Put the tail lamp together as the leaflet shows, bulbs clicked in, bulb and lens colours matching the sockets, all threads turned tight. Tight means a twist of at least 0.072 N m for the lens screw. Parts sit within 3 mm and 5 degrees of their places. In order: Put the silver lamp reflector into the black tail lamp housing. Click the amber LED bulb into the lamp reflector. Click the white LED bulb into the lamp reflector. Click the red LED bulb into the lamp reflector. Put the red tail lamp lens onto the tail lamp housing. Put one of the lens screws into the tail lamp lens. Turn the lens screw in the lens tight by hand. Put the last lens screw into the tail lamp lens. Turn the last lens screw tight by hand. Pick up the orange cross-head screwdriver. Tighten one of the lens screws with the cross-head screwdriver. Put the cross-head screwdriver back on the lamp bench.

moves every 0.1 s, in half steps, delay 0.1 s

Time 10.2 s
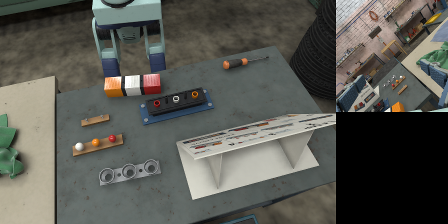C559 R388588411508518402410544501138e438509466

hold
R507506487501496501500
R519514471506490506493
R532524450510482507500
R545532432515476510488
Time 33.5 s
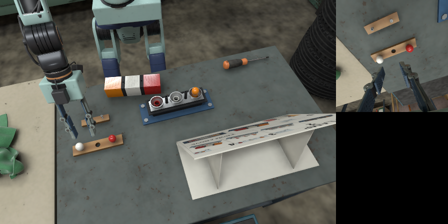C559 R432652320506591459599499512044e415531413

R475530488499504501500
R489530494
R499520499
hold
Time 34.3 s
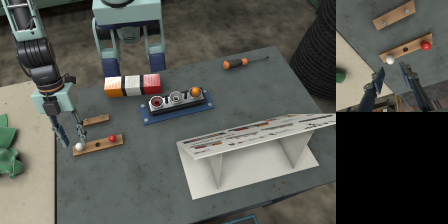C559 R425659317504591458600499509044e413536409

R497530500
R500526500500500500494
R501522501
R500520500
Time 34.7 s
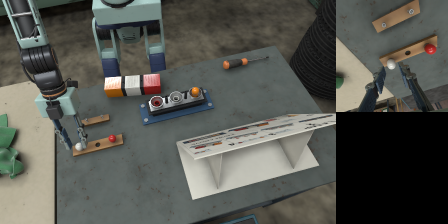C559 R425665316504591458600499509037e413538406

R500512500
R500504500
hold
hold
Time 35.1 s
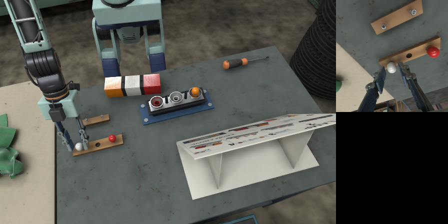C559 R425668317504591458600499509037e414539404

R500500500500500500463
hold
hold
hold
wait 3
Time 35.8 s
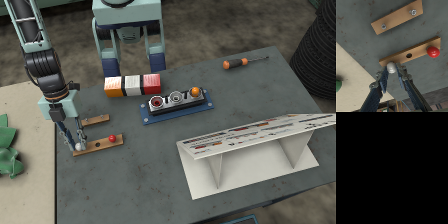C559 R425668317504591458600499509024e414539404

hold
hold
hold
R500488500
R500474500
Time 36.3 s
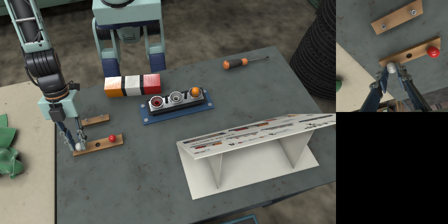C559 R425668317504591458600499509023e414539404

R500460500
R503450500
R518438507500498500500e494472537
R536434518500494500500e503466541
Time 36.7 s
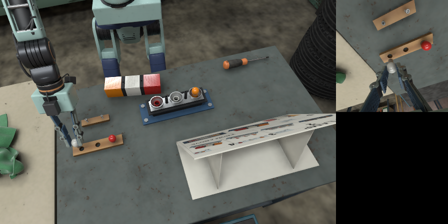C559 R425658317504591458600499509023e413535409

R559450529500492500500
R581470538501488499500
R592480544501486499500
R590480544501488499500
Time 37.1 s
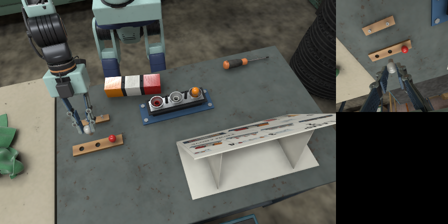C559 R440648324507591458599500516023e418527417

R590482544500488500500
R590484544501486501500
R591486546501486499500
R591486546501488499500
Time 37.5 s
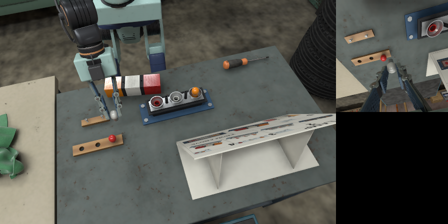C559 R460644335511591459597500526023e429520422

R590490544501488499500
R591492546500486500500
R591494546500486500500e534490515
R591494546501486499500e529492510
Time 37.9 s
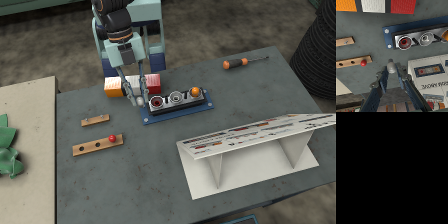C559 R480642345515591460594500535023e439516426

R590496544501488499500e534492509
R585498543501488499500
R574502537500488500500
R557510528500490500500
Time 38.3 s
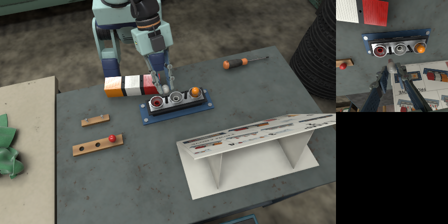C559 R499641355518591462590500544023e447515429

R534522518
R514526509
R506518503
hold
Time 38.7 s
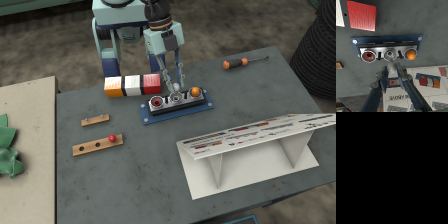C559 R505646358520591463589500546023e453515427

hold
hold
R499514499
R499528499
R500532500
